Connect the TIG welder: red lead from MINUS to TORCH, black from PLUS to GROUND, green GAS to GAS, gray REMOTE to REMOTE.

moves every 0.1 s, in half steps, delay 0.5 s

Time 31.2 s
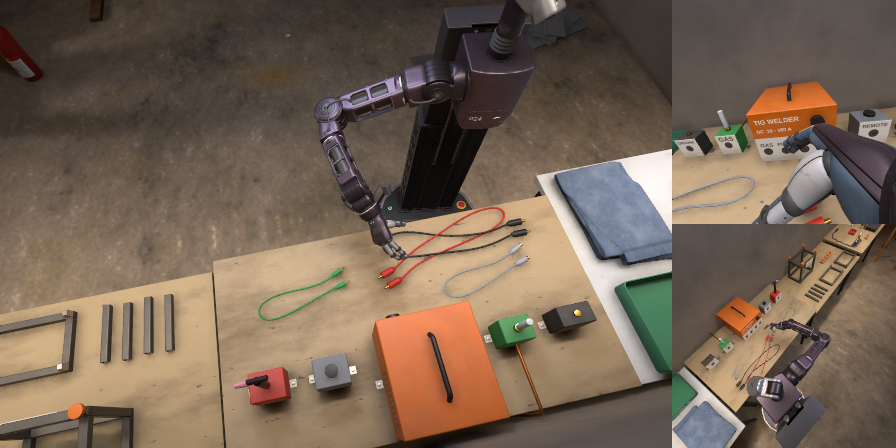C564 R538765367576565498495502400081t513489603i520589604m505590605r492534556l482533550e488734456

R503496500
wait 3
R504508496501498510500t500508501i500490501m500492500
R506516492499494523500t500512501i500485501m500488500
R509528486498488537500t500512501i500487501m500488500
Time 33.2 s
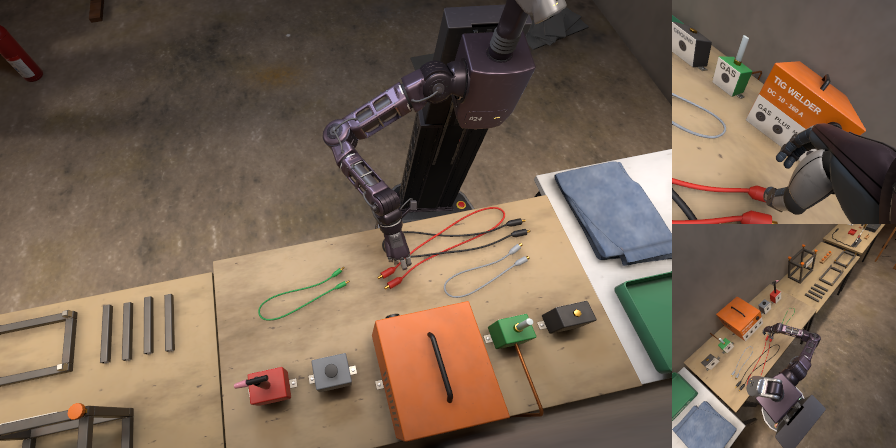C564 R540784360507600495527493404032t513517604i520562605m505562605r491534555l482533550e496746441

R503514497491492514500
hold
hold
hold
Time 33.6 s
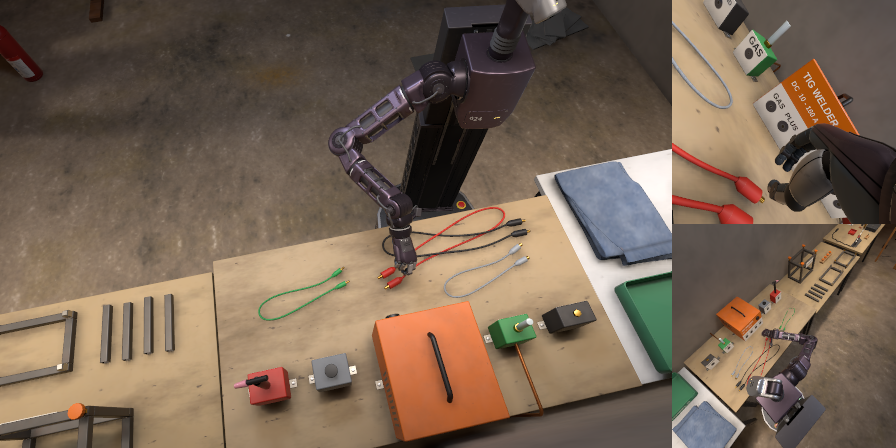C564 R540792357481596479543489410018t513526603i520556604m505557604r492534555l482533550e498750441

R503510497497502505500m500499500
R502524493492502512500t500501500
R502540490489502521500
R499550487486502523500
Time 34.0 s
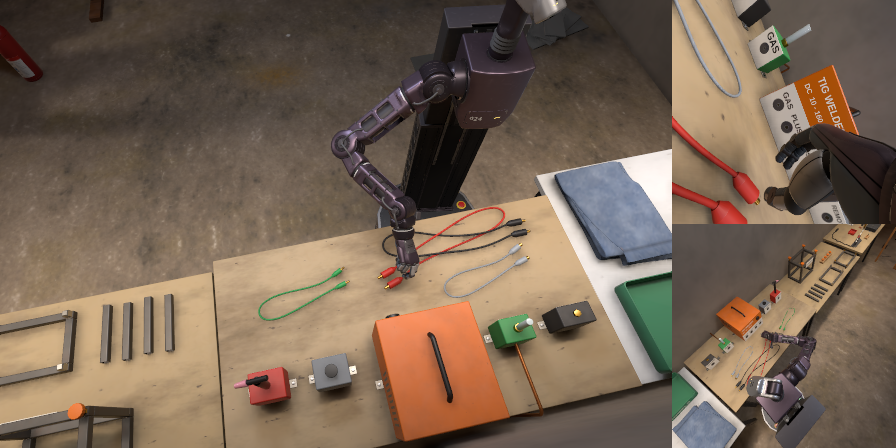C564 R540795356472592471550488414030t513518604i520560605m505561605r492534556l482533550e500753442

R497560487486502523500
R491564487489502521500
R489558491
R491546492497502505500t500504500i500496500m500495500
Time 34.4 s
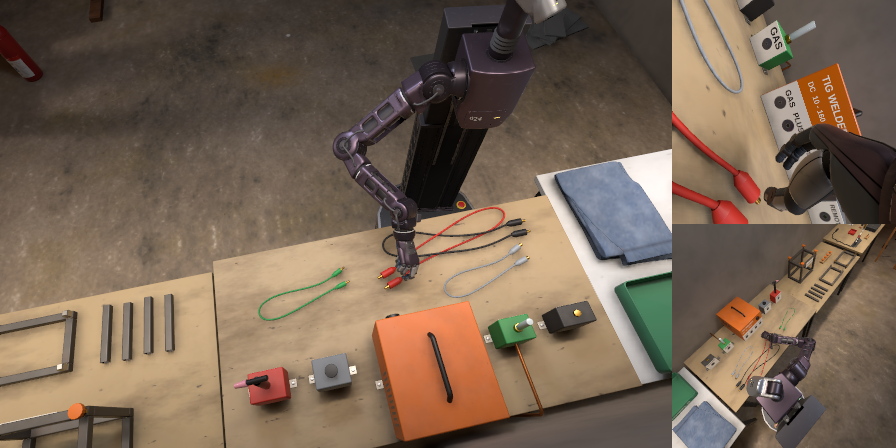C564 R540799355466588468550488414029t513519604i520560605m505560605r492534556l482533550e502757442

R495526497499500501500
R499514499t500504500m500495500
Rt500504500i500496500m500495500
R501502501t500499500m500501500
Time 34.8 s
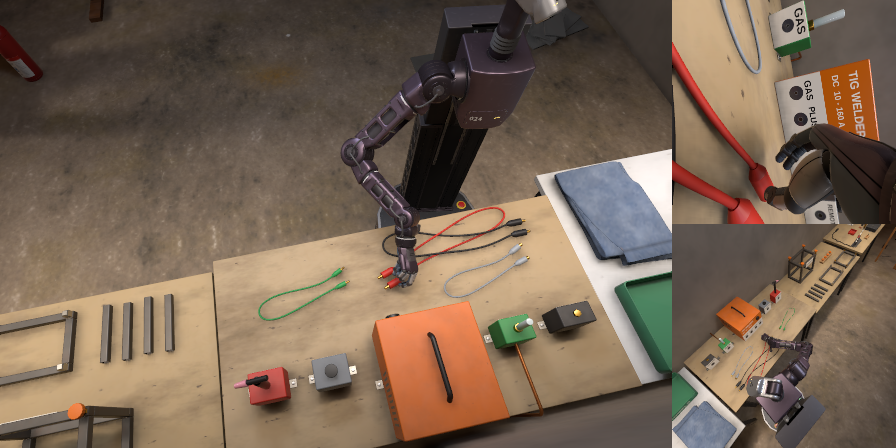C564 R538809352456581463550488414028t513519604i520560605m505560605r492534556l482533550e507763442

Ri500496500m500501500
Rt500504499i500499500m500497499
Rt501514497i499496499m500492498r500500498l501500498
Rt502521493i499493497m499489496
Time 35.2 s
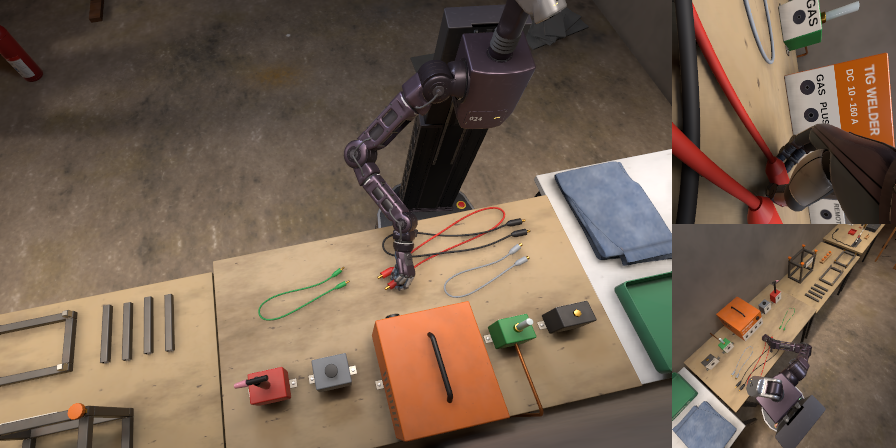C564 R537814352455580462550488414020t513523604i520556605m505555605r492534556l482533550e510766443

Rt502516495i499494498m499492497r500500497
R501486501t501516495i499493498m499491497l501500498
R503468500r500500498
R502446496504490502500t501516495m500490496r500500498l500500498
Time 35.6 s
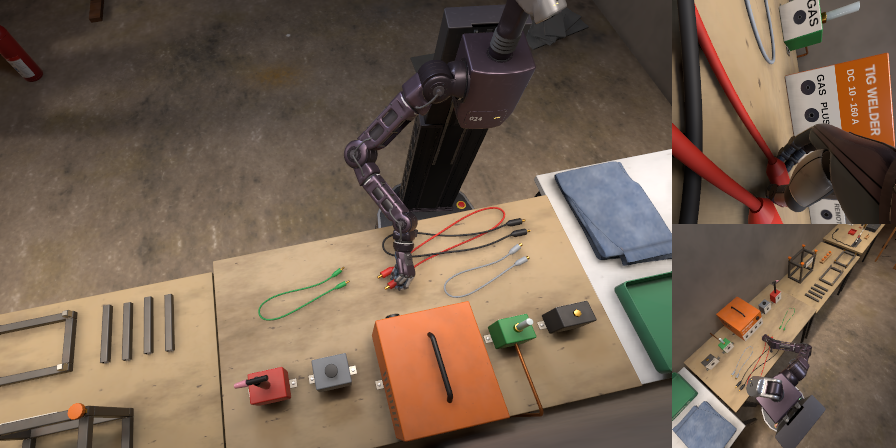C564 R537814352455581462550488414019t513523604i520554605m506555605r492534555l482533550e510766443

R500434494512478505500t501517495i499492498r500500498l500500498
R499442493521464508500t501518494i499491497m500490496r500500498l500500498
R500464492526454514500t501521493i498490497m500489496r500500498l500500498
R501484489527446519500t501522492m500489495r500500498
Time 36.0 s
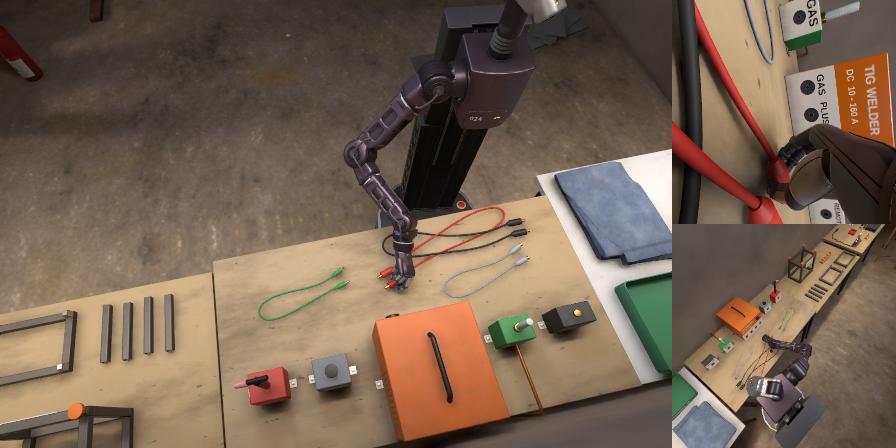C564 R537813352454581462550488414017t513524604i520554605m505554605r492534553l483533548e510766443

R501490489527444521500r500501498l500501498
R501492489524444524500t501521492
R502492490518444527500
R502492490515442529500
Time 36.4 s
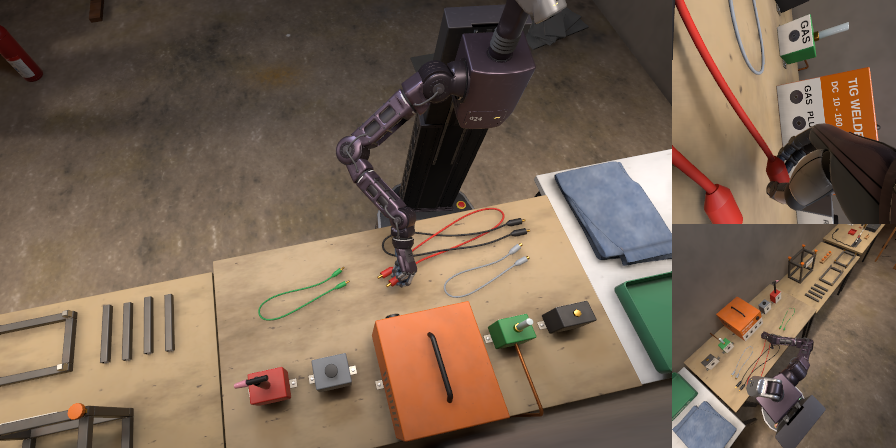C564 R537802351458582462566500425017t513524604i520554605m505554605r492534550l482533545e502754437

R503492492512442532500t499520493i499489496r499501499l500501499
R503492492508444533500
R503496492504444534500
R503506479500446530500
